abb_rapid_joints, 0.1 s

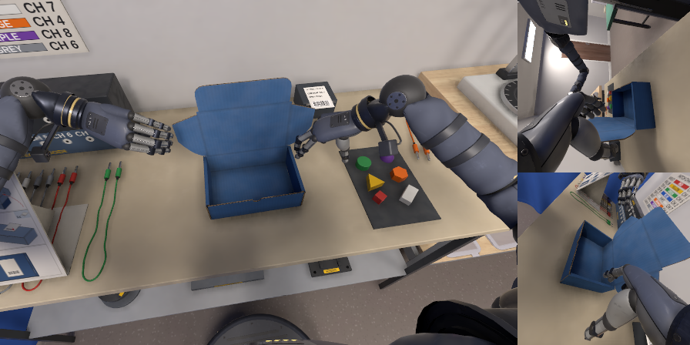R joints 34 53 -32 108 80 -73 -38, 497 -229 134, 10 -4 -99, 34 94 0, 96, tips 15 -11 123, 23 105 125, 6 104 126, -11 40 76, -21 38 75. L joints 49 43 -38 83 117 -85 -123, 546 160 199, 39 -60 -69, 74 65 -15, 65, tips 15 -7 124, 21 -87 126, 4 -87 126, -13 -87 122, -28 -89 109. Torso joints 754. Camera 122 -11 616, 58 -9 -81, -15 -99 0
T_ROB_R: MoveAbsJ [34.0,52.9,-31.6,108.2,80.0,-72.9,-37.6], vmax, fine, tool0;
T_ROB_R: g_MoveTo 96.0;
T_ROB_R: Set_thumb [15.3,-10.6,123.5];
T_ROB_R: Set_index [23.5,104.9,124.6];
T_ROB_R: Set_middle [6.1,104.2,125.9];
T_ROB_R: Set_ring [-10.5,40.0,75.6];
T_ROB_R: Set_little [-21.5,38.3,74.5];
T_ROB_L: MoveAbsJ [48.8,42.6,-38.2,83.0,117.2,-85.0,-123.3], vmax, fine, tool0;
T_ROB_L: g_MoveTo 64.8;
T_ROB_L: Set_thumb [14.7,-6.9,124.1];
T_ROB_L: Set_index [20.7,-86.5,125.6];
T_ROB_L: Set_middle [4.0,-86.8,125.5];
T_ROB_L: Set_ring [-12.8,-86.8,121.6];
T_ROB_L: Set_little [-27.8,-89.1,109.0];
Set_torso [754.4];

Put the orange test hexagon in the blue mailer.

T_ROB_R: Set_thumb [15.6,-12.3,123.0];
T_ROB_R: Set_index [23.7,105.4,124.6];
T_ROB_R: Set_middle [6.3,105.9,125.8];
T_ROB_R: Set_ring [-10.3,39.7,70.9];
T_ROB_R: Set_little [-20.5,38.3,62.5];
T_ROB_L: g_MoveTo 65.0;
T_ROB_L: Set_thumb [14.8,-6.9,124.1];
T_ROB_L: Set_index [20.7,-86.7,125.6];
T_ROB_L: Set_middle [4.0,-87.0,125.5];
T_ROB_L: Set_ring [-13.0,-86.5,121.3];
T_ROB_L: Set_little [-27.9,-89.1,108.9];
